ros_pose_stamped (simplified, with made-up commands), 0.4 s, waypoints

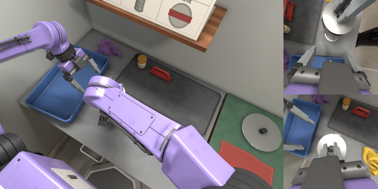R 415 157 244, 40 31 -87, 61 -80 0, 20. L 411 270 223, 4 -42 -90, -100 -9 0, 94. Base. Camera 219 -79 798, 40 22 -89, 55 -84 4
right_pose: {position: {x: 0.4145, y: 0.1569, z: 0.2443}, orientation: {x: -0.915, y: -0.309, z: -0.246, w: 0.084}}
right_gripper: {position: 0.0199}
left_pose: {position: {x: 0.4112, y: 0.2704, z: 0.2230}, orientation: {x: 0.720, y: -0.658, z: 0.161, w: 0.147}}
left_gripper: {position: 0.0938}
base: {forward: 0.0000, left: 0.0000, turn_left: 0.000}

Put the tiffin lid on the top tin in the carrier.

right_pose: {position: {x: 0.4141, y: 0.1557, z: 0.2357}, orientation: {x: -0.915, y: -0.308, z: -0.246, w: 0.084}}
right_gripper: {position: 0.0000}
left_pose: {position: {x: 0.4112, y: 0.2702, z: 0.2231}, orientation: {x: 0.720, y: -0.658, z: 0.161, w: 0.147}}
left_gripper: {position: 0.0940}
